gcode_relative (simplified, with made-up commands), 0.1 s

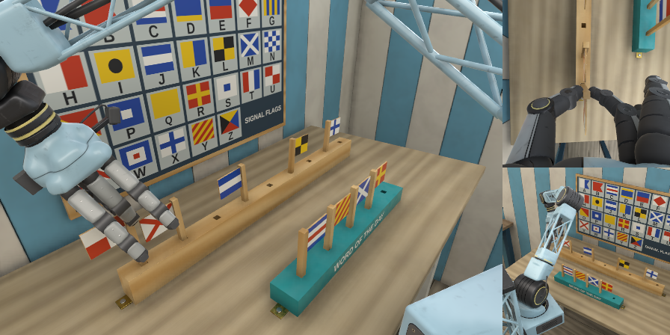R 492 527 178, 9 -39 -92, -91 -40 7, 6, tips 0 -17 175, 30 108 170, 0 13 178, -30 106 171. Base. Camera 8 474 476, 83 -31 -46, -37 -93 -4

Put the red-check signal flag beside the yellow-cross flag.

G91 G1 X-2.5 Y-0.6 Z11.6 A0.1 B0.0 C-0.4 S0.0
M100 (index) 0.0 2.0 -0.6
M100 (ring) 0.0 -3.0 1.6
